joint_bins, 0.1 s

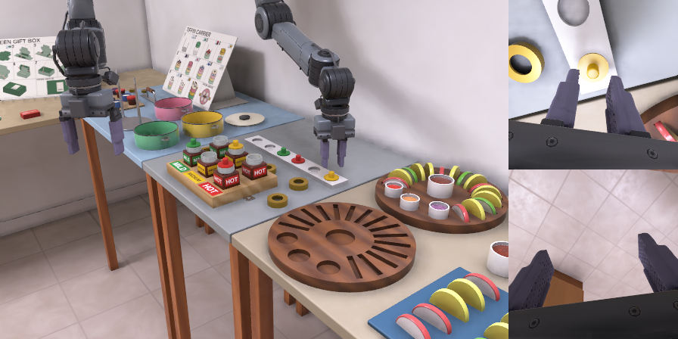R joints 19 2 0 82 13 -99 17, 546 -276 195, 5 0 -100, 49 87 2, 94. L joints 22 4 4 56 -10 -78 -9, 541 296 61, 0 0 -100, 23 97 0, 32. Torso joints 773. Base. Camera 1561 -265 573, -86 29 -42, 33 94 -3

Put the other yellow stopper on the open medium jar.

128 128 128 128 128 128 128 255 129 128 127 125 128 131 128 86 128 128 128 128
